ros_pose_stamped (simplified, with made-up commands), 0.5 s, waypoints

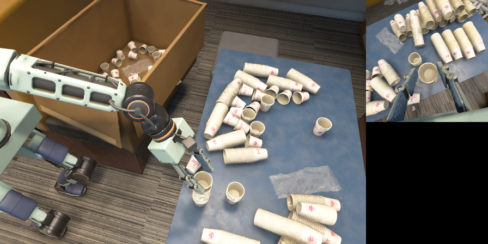R 768 7 951, 56 -11 -82, -18 -98 0, 52. Camera 793 -278 1603, -15 56 -82, 97 26 0
pose: {position: {x: 0.7678, y: 0.0074, z: 0.9507}, orientation: {x: 0.950, y: -0.088, z: 0.298, w: 0.029}}
gripper: {position: 0.0523}

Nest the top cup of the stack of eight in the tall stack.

pose: {position: {x: 0.7681, y: 0.0072, z: 0.9204}, orientation: {x: 0.951, y: -0.088, z: 0.296, w: 0.030}}
gripper: {position: 0.0663}
